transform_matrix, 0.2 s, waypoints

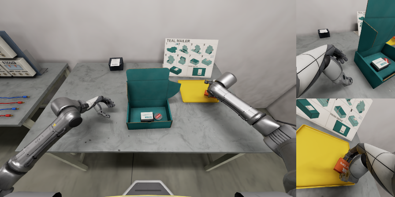R 720 -444 52, 0 0 -100, 91 -41 0, 45, tips 14 21 134, 25 82 136, 7 81 135, -11 46 61. L 530 220 105, -4 -57 -82, -100 6 0, 60, tips 12 -13 134, 25 -89 136, 6 -89 135, -12 -89 131. Base. Head 0 49. Camera 134 -1 669, 65 0 -76, 0 -100 0
right matrix: 0.412 0.911 0.004 0.720 0.911 -0.412 0.003 -0.444 0.004 0.002 -1.000 0.052; gripper: 0.045; thumb: 0.014 0.021 0.134; index: 0.025 0.082 0.136; middle: 0.007 0.081 0.135; ring: -0.011 0.046 0.061
left matrix: -0.048 -0.998 -0.039 0.530 -0.819 0.061 -0.571 0.220 0.572 0.004 -0.820 0.105; gripper: 0.060; thumb: 0.012 -0.013 0.134; index: 0.025 -0.089 0.136; middle: 0.006 -0.089 0.135; ring: -0.012 -0.089 0.131
base: 0.000 0.000 0.000
head: 0.000 0.856

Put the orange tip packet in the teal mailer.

right matrix: 0.372 0.928 0.002 0.699 0.928 -0.372 0.003 -0.423 0.004 0.001 -1.000 0.089; gripper: 0.030; thumb: 0.014 0.038 0.130; index: 0.025 0.073 0.134; middle: 0.007 0.073 0.133
left matrix: -0.048 -0.998 -0.038 0.529 -0.819 0.061 -0.571 0.221 0.572 0.004 -0.820 0.105; thumb: 0.013 -0.013 0.134; middle: 0.006 -0.089 0.136
head: 0.002 0.856
